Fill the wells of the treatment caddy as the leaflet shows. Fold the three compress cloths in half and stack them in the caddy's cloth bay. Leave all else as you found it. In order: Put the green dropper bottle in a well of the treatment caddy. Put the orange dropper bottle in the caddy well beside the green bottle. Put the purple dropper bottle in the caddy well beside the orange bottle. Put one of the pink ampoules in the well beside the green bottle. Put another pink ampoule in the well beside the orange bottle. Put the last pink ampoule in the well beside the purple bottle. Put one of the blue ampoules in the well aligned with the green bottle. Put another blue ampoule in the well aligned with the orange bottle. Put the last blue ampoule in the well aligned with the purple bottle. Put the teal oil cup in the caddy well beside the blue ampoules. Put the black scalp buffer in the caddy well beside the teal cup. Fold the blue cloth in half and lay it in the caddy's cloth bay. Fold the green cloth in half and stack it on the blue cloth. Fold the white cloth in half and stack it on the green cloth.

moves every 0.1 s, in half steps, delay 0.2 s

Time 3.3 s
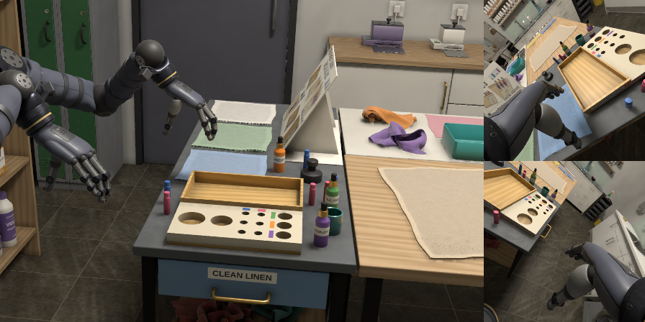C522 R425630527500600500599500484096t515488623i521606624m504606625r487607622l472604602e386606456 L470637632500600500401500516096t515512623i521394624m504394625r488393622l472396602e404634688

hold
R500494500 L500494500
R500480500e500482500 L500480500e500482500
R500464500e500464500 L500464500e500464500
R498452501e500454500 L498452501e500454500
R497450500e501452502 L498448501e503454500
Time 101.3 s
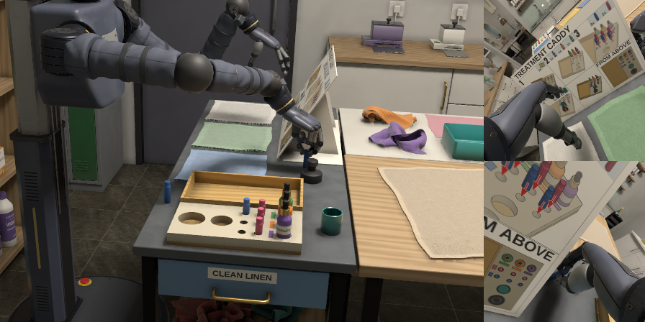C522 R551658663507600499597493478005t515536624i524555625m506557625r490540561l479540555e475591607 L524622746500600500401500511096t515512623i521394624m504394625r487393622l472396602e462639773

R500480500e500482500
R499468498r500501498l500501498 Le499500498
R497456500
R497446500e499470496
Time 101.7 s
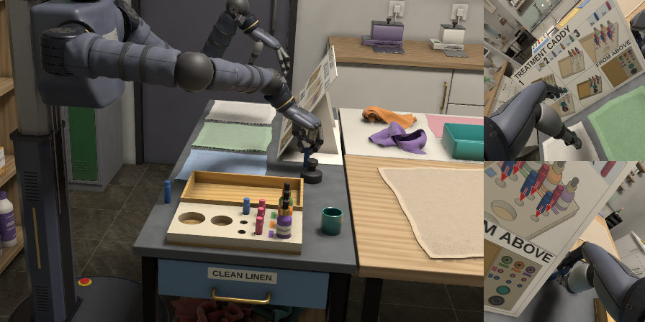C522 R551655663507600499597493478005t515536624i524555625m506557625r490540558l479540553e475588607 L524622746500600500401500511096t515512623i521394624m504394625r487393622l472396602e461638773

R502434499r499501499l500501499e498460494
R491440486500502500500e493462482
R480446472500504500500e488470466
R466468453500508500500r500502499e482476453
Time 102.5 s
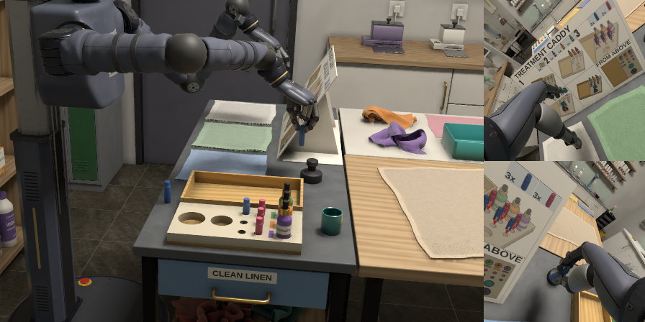C522 R543638652507600498595492471005t515536624i524555625m506557625r490543556l478542550e469577592 L524622746500600500401500511096t515512623i521394624m504394625r488393622l472396602e462639773

R457498426500512503500e463490442
R463498430500518500500
R468500433500526500500
R470500429500530503500
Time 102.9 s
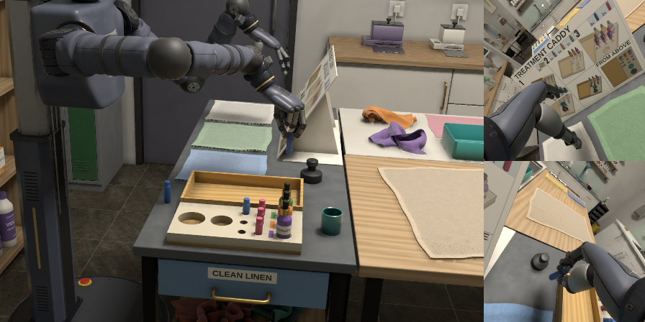C522 R534638636507600498592493462005t515536624i524555625m506557625r490543556l478542550e461576579 L524622746500600500401500511096t515512623i521394624m504394625r488393622l472396602e462639773

R471498423498530501500
R470498419498530501500e467498463
R470500419498530501500e465496464
R470498419500530500500e464496465
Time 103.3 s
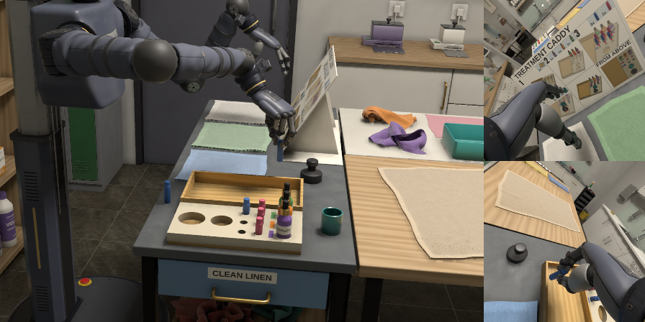C522 R527637620506600496582493444005t515536624i524555625m506557625r490543556l478542550e454577571 L524622746500600500401500511096t515512623i521394624m504394625r488393622l472396602e462639773

R471498420500530500500
R471498420500530500500
R468500420498528501500
R470498419498528501500
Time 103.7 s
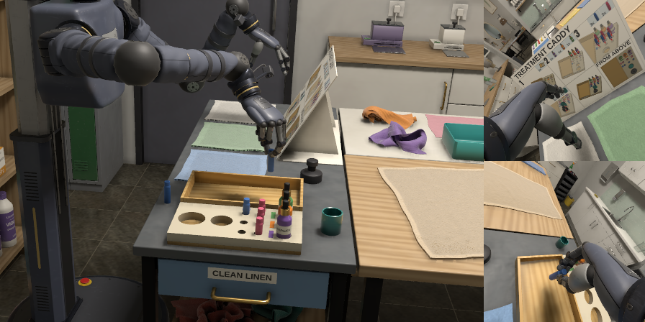C522 R521637602505600495568493427005t515536624i524555625m506557625r490543556l478542550e446577564 L524622746500600500401500511096t515512623i521394624m504394625r487393622l472396602e462639773

R470498419500530500500e459498472
R470498419500530500500e463500476
R470498419500530500500e460502476
R472498422500528500500e466504481
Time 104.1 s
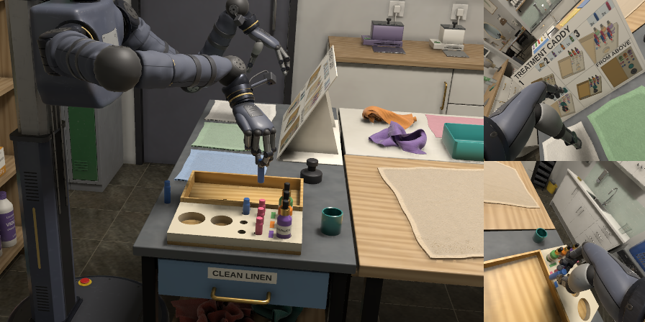C522 R514637585504600494550493414005t515536624i524555625m506557625r490543556l478542550e437578557 L524622746500600500401500511096t515512623i521394624m504394625r487393622l472396602e462639773

R474498428498526501500e468500483
R479502442498522501500m499494497
R484510461500516500500
R491524479500508500500
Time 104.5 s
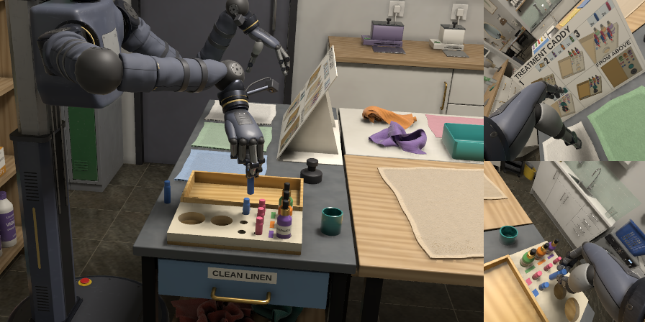C522 R508637569503600493532493405005t515536624i524555625m506557625r490543556l478542550e431578554 L524622746500600500401500511096t515512623i521394624m504394625r488393622l472396602e462639773

R497538490
R499544496
R499540498
R500530500
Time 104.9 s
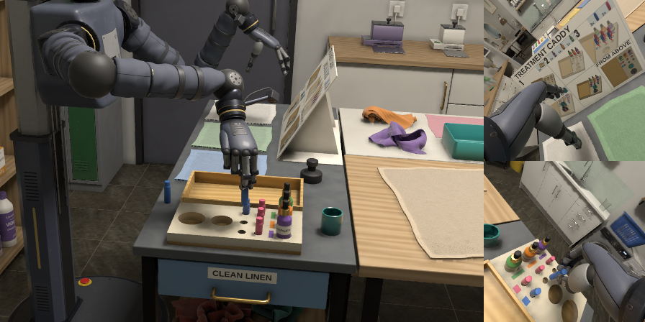C522 R507643564502600493527493404005t515536624i524555625m505557625r490543556l478542550e430581553 L524622746500600500401500511096t515512623i521394624m504394625r487393622l472396602e462639773

R501520502
R498512501
hold
hold
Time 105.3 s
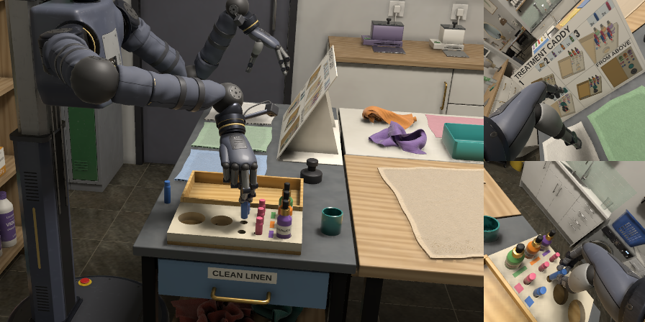C522 R507649564502600493527493404005t515536624i524555625m505557625r490543556l478542550e430583553 L524622746500600500401500511096t515512623i521394624m504394625r487393622l472396602e462639773

hold
R503502503498502504500
R504504505497502505500
R504508505497500505500
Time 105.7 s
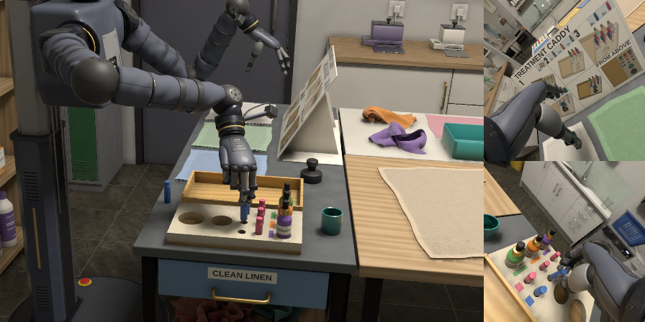C522 R507649564501600493526493404005t515536624i524555625m505557625r490543556l478542550e431583554 L524622746500600500401500511096t515512623i521394624m504394625r487393622l472396602e462639773

R501508502
R500508500
R499508498
R500510500
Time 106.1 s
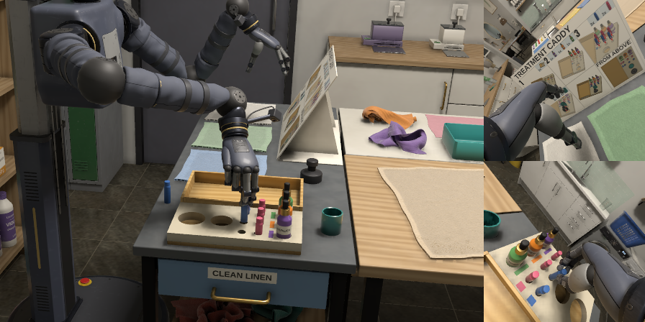C522 R507651565499600491527492404005t515536624i524555625m505557625r490543556l478542550e433583555 L524622746500600500401500511096t515512623i521394624m504394625r488393622l472396602e462639773

R500512500
R498514501
R498514501
R500512500
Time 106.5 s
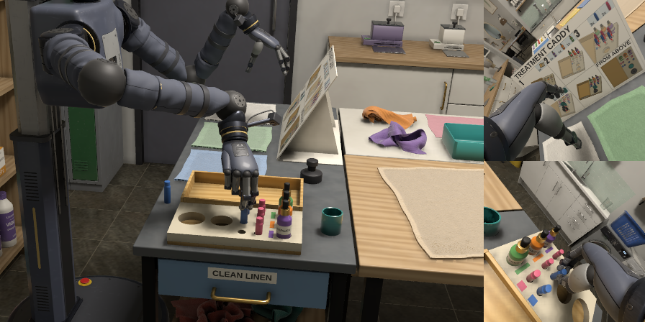C522 R507654565499600491527492404005t515536624i524555625m505557625r490543556l478542550e433584555 L524622746500600500401500511096t515512623i521394624m504394625r487393622l472396602e462639773

R500512500
R500508500
hold
hold
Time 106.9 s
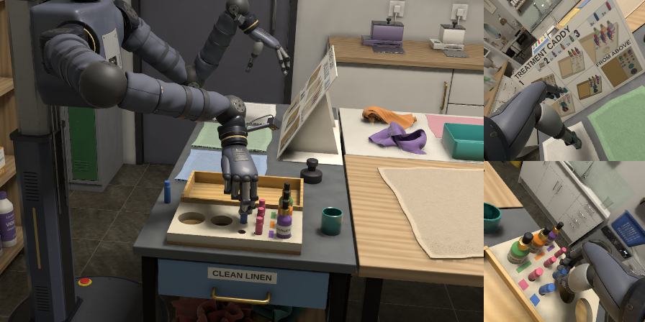C522 R507656565499600491527492404005t515536624i524555625m505557625r490543556l478542550e434585555 L524622746500600500401500511096t515512623i521394624m504394625r487393622l472396602e462639773

hold
Rt500505499i499497499m500497499
Rt500501500i500499500m500499500
Rt500499500i500502500m500502500
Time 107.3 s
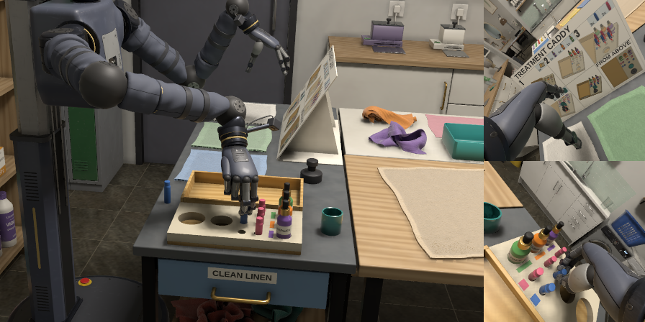C522 R507656565499600491527492404005t515535624i524555625m505557625r490543556l478542550e434585555 L524622746500600500401500511096t515512623i521394624m504394625r488393622l472396602e462639773

Rt500498500i500503500m500503500
Rt500496500i500504500m500504500
Rt500493500i500509500m500507500r500499502l500499501
Rt500495500r500496503l500498505
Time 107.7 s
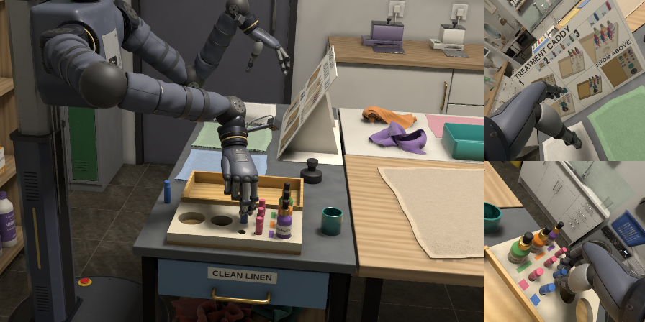C522 R507656565499600491527492404011t515533624i524558625m505560625r490543556l478542550e434585555 L524622746500600500401500511096t515512623i521394624m504394625r487393622l472396602e462639773

Rm501504500r500499505l500499504
Rr500499504l501498504
Rr500500506l501499504
Rl501499504
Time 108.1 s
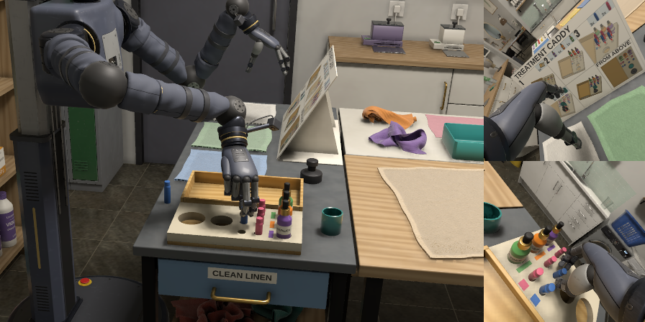C522 R507656565499600491527492404023t515528624i524566625m506566625r490541560l478540555e434585555 L524622746500600500401500511096t515512623i521394624m504394625r487393622l472396602e462639773

Rr500500504
hold
Rl500500501
hold
R500496500
R500488500
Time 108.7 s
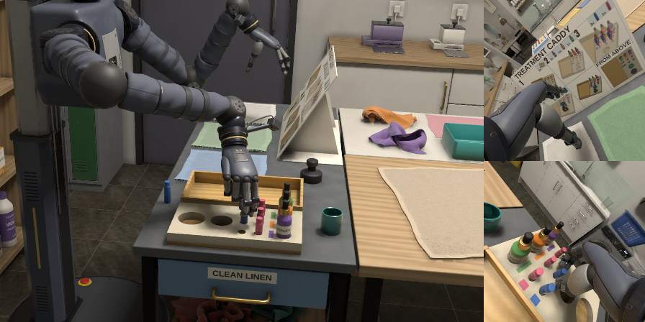C522 R507656565499600491527492404023t515528624i524566625m506566625r490540566l479539559e434585555 L524622746500600500401500511096t515512623i521394624m504394625r487393622l472396602e462639773

R500476500e496488498
R498464501e492480496
R491460505t500496500i500504500m500504500
R480460517500502500500
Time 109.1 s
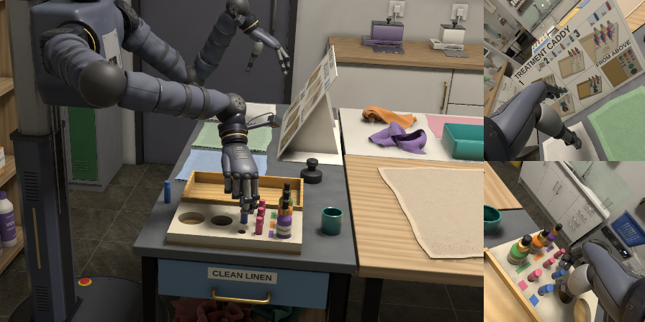C522 R507652565499600492527492404023t515528624i524566625m506566625r490540566l479539560e433583555 L524622746500600500401500511096t515512623i521394624m504394625r487393622l472396602e462639773

R466470528502504499500
R454488535502506499500
R449502539500506500500
R448508540500506500500
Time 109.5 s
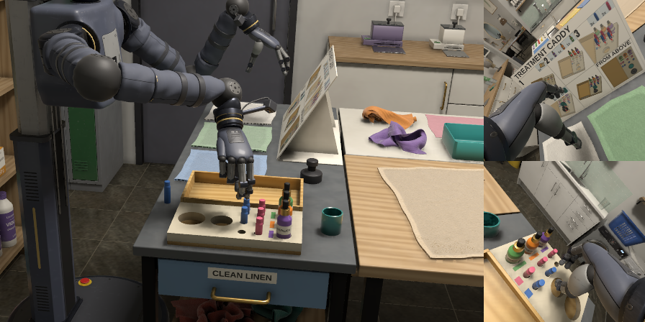C522 R502645569500600492525492403031t515524624i524570625m506570625r490540566l479539560e430582553 L524622746500600500401500511096t515512623i521394624m504394625r488393622l472396602e462639773

R449506539500506500500e496500498
R449506542500506500500e500500500
R449506542500506500500e504500502
R448508540501506502500
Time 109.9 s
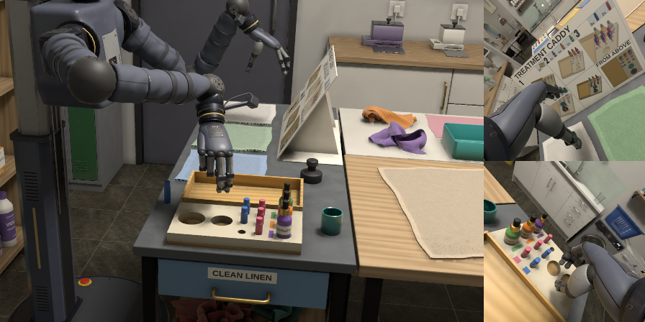C522 R491646578500600492520492402031t515524624i524570625m506570625r490540566l479539560e429582553 L524622746500600500401500511096t515512623i521394624m504394625r488393622l472396602e462639773

R448506540503506500500
R448506540502506499500
R449506542500506500500
R451506541500506500500e518502509
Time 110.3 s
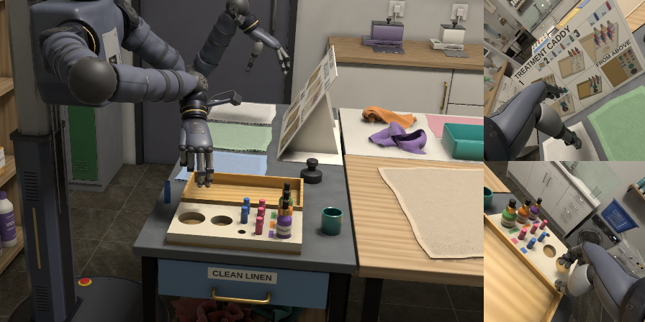C522 R479648587500600493516493402031t515524624i524570625m506570625r490540566l479539560e430583553 L524622746500600500401500511096t515512623i521394624m504394625r487393622l472396602e461639773

R451506541501506502500e523490512
R449506539501506502500e526484512
R454506535502506499500e528484518
R460506530502506499500e526486515
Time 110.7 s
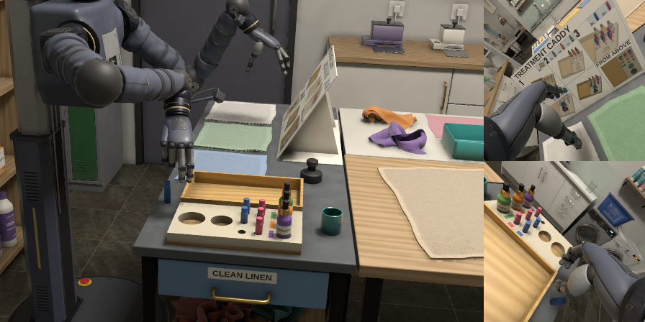C522 R469649595500600493511493401031t515524624i524570625m506570625r490540566l479539560e434582555 L524622746500600500401500511096t515512623i521394624m504394625r487393622l472396602e461638773

R472510523
R484518516501502502500
R489526509
R494530502
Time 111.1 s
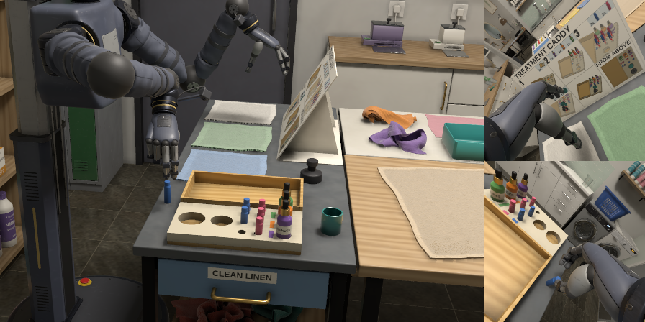C522 R461651601501600493508493401031t515524624i524570625m506570625r490540566l479539560e439582558 L524622746500600500401500511096t515512623i521394624m504394625r487393622l472396602e462639773

R500528500
R500522500
R500514500
hold
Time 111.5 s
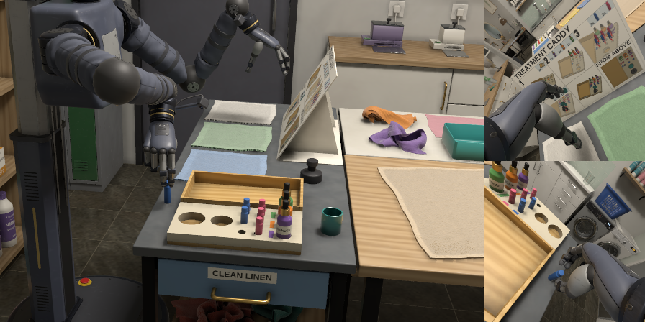C522 R460657602500600493508493401031t515524624i524570625m506570625r490540566l479539560e440585559 L524622746500600500401500511096t515512623i521394624m504394625r487393622l472396602e462639773

hold
hold
Rt500505500i500495500m500495500
hold
Ri500495500m500495500
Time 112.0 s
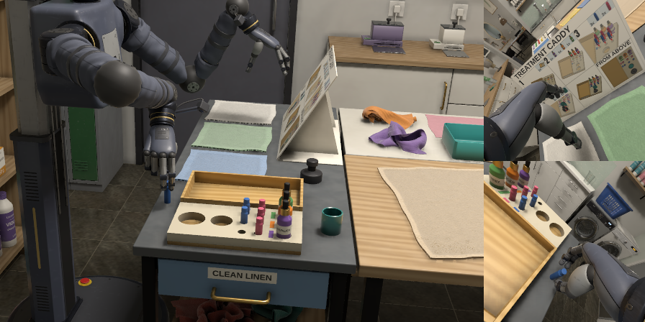C522 R460658602500600493508493401031t515524624i524570625m506570625r490540566l479539560e440586559 L524622746500600500401500511096t515512623i521394624m504394625r488393622l472396602e462639773

Rt500504500i500495500m500495500
Ri500495500m500495500
Rt500503500i500495500m500495500
Rt500503500i499495500m500495500
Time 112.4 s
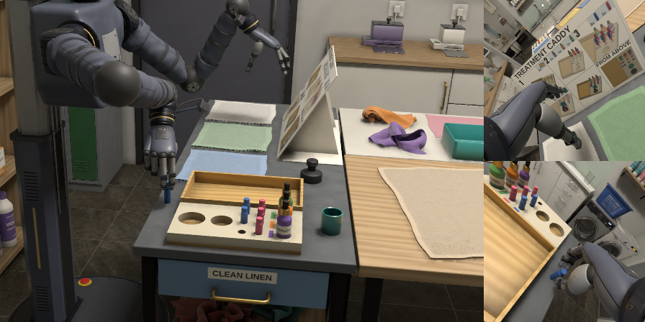C522 R460658602500600494508493401018t515530624i524563625m506563625r490540566l479539560e440586559 L524622746500600500401500511096t515512623i521394624m504394625r488393622l472396602e462639773

Rt500504500i500495500m500495500
Rt500504500i500494500m500495500
Rt500499500i500494500m500499500
Rt500501500i499497500m500499500
